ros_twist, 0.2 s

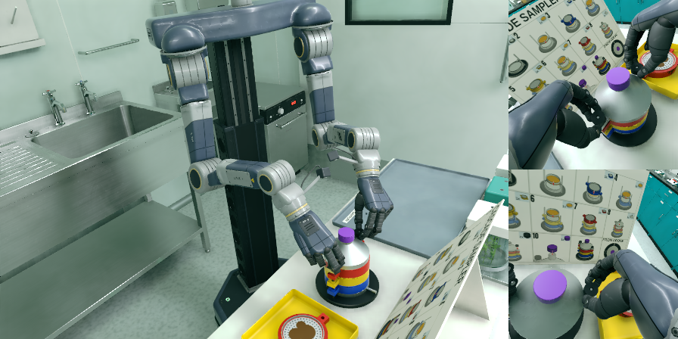R 580 -87 909, 4 30 -95, 99 -11 1, 17, tips 15 30 124, 24 61 125, 6 64 125, -10 43 56, -22 42 51. L 526 41 907, -3 -31 -95, -99 11 0, 13, tips 11 -33 123, 24 -65 126, 6 -57 123, -10 -43 56, -22 -42 51. Base. Camera 1157 -499 1536, -82 34 -46, 44 89 -11

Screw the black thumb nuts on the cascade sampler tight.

right_twist: {linear: {x: -0.004, y: -0.002, z: 0.002}, angular: {x: -0.02, y: 0.03, z: 0.02}}
right_gripper: {position: 0.019}
right_thumb: {thumb_x: -0.017, thumb_y: -0.056, thumb_z: 0.012}
right_index: {index_x: 0.001, index_y: 0.033, index_z: 0.007}
right_middle: {middle_x: 0.001, middle_y: 0.031, middle_z: 0.010}
right_ring: {ring_x: 0.000, ring_y: 0.000, ring_z: 0.000}
right_little: {little_x: 0.000, little_y: 0.000, little_z: 0.000}
left_twist: {linear: {x: 0.000, y: 0.000, z: 0.000}, angular: {x: 0.00, y: 0.00, z: 0.00}}
left_gripper: {position: 0.014}
left_thumb: {thumb_x: -0.011, thumb_y: 0.021, thumb_z: 0.001}
left_index: {index_x: 0.003, index_y: -0.028, index_z: 0.005}
left_middle: {middle_x: 0.001, middle_y: 0.008, middle_z: -0.004}
left_ring: {ring_x: 0.000, ring_y: 0.000, ring_z: 0.000}
left_little: {little_x: 0.000, little_y: 0.000, little_z: 0.000}
cmd_vel: {linear: {x: 0.000, y: 0.000}, angular: {z: 0.00}}
